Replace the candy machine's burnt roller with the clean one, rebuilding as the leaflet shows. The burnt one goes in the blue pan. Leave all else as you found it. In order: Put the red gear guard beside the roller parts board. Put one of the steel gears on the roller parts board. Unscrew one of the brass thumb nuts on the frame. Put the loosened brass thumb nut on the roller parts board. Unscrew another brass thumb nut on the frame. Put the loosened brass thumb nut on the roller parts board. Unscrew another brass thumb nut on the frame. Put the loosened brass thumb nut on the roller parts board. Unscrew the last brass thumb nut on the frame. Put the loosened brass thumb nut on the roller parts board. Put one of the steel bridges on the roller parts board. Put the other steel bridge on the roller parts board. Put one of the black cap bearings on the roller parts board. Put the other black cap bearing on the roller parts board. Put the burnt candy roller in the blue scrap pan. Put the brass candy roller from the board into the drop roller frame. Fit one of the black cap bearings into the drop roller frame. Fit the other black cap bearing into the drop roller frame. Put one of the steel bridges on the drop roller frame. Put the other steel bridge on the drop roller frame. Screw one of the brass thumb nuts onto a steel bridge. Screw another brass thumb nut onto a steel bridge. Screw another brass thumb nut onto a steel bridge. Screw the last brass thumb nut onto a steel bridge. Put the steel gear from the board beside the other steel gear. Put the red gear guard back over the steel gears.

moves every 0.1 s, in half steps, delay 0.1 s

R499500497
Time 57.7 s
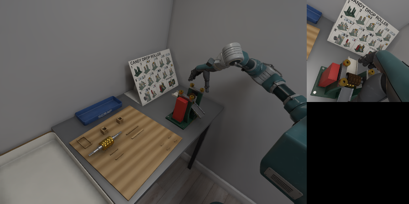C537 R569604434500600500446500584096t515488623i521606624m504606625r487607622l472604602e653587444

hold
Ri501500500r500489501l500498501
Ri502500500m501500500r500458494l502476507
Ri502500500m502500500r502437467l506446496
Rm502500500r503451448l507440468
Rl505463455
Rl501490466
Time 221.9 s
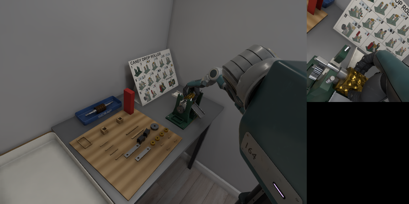C537 R571640456500600501426500568037t514520624i524572625m506572626r490543556l478542551e616600363

R498500499t503526493i499487497m500487495
R498498499t500501500i500500501m500499500
Rt500499500i500501500m500501500
Rt500499500i500502500m500502500
Rt500499500m500502500
R499494497t500499500i500503500m500502500
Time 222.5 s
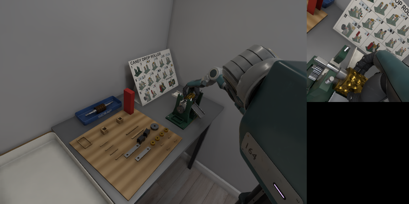C537 R571640456500600501426499568043t514517625i524574626m506574626r490543556l478542551e616600364

R498476496t500493499i500508500m500507500r500499502l501498502
R498456496t500491500i500511500m500510500r500498506l500499503
R498444496t501494500i500507500m500507500r500500505l500498506
R499448497i500502500r500499503
R499466497r500500502l500500503
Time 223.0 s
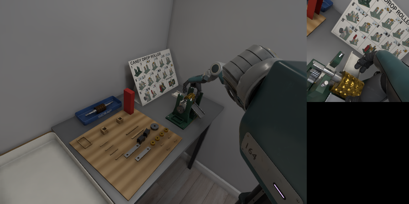C537 R571630456500600501426499568060t515509624i524585626m506584626r490541562l478539557e619597365

Rt500501500r500500502l500500502
Rr500500502
Rr500500502
Rl501500501
Rr500500502
Rr500499501
Rr500499501
hold
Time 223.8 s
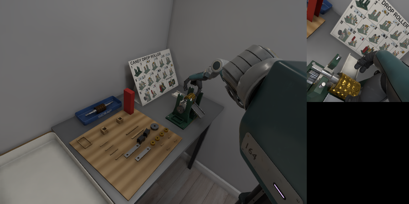C537 R571628456500600501426500568059t515510624i524584626m506584626r490540566l479540559e619596366

hold
R496478495t500506500i500495500m500494500
R490458489t500511500i500489500m500488500
R473456475500498500500t500512500i500488500m500488500
R452474455t500506500i500497500m500497499e494510494
R428490434t501521496i499490498m500490497r500500498l500500498e485524482
R410498416500498500500t500502500i500498500m500499500r499500500l500499500e481530477
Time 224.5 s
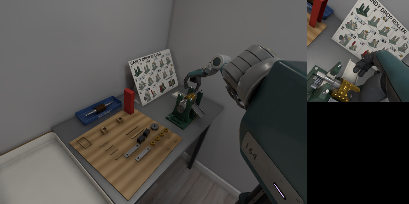C537 R566622452500600501426499567037t515521625i524573626m506572626r490540566l479540559e620595366

R400500406500496500500t501511497i499491498m500493498r500500499l500500499e479530476
R397504404t499491501i500503500m500503501r500500501l500500501e473534479
R400518406500496500500e465538477
R401534409i501504501
R406552412t500497501
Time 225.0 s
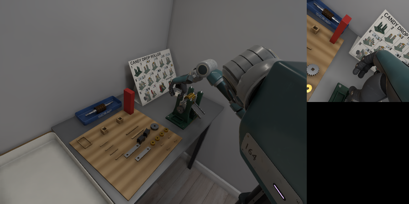C537 R540624428500600501424499565031t515524624i523570625m506570625r490540566l479539559e612606357

R408562413497496501500
R411568415
R410568416500496500500e467524473
R411568419e489504507
R416572422500496500500e501492538
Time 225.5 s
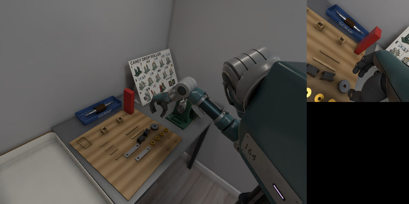C537 R519638409500600500423500564033t515522625i524571625m506571625r490540566l479539559e603614349

R430578433e499490548
R447580448e497490547
R470574468e502488540
R489560487e504488533
R500536496e507492520
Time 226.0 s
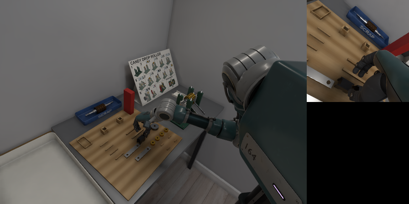C537 R503658395500600500422500562033t515523625i524571625m506571625r490540566l479539559e602612359

hold
hold
hold
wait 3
R502500501
hold
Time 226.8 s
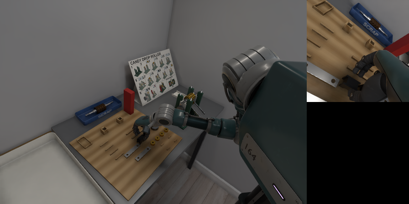C537 R503662394500600500422500562033t515523625i524571625m506571625r490540566l479539559e603611361

hold
hold
R499508497502498501500t500504500i500498500m500497500e499496509
R498518496t500506500i500496500m500495500e502494515
R499522497500498500500t500506500i500495500m500495500e502492520
